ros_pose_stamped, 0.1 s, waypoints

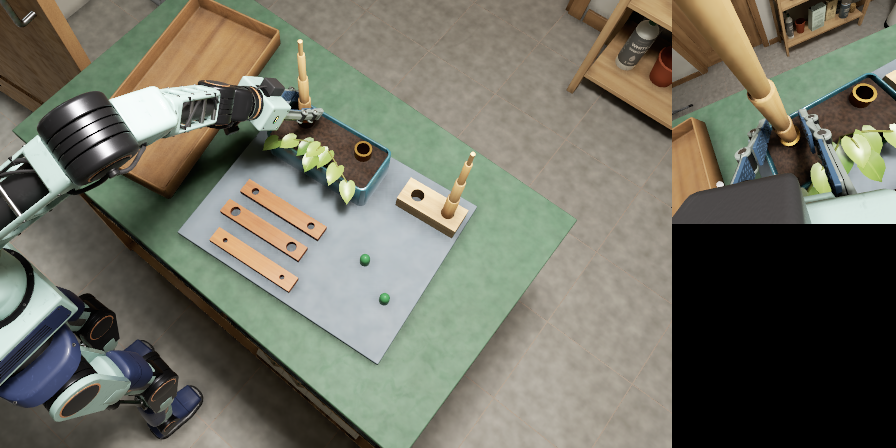R 703 -117 154, 69 -11 -72, -16 -99 0, 48. Base. Camera 181 -638 1276, 29 24 -93, 64 -76 0
pose: {position: {x: 0.7035, y: -0.1170, z: 0.1537}, orientation: {x: 0.923, y: -0.074, z: 0.375, w: 0.031}}
gripper: {position: 0.0476}
base: {forward: 0.0000, left: 0.0000, turn_left: 0.000}

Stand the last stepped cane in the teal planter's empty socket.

pose: {position: {x: 0.6930, y: -0.1154, z: 0.1587}, orientation: {x: 0.923, y: -0.075, z: 0.376, w: 0.031}}
base: {forward: 0.0000, left: 0.0005, turn_left: 0.000}
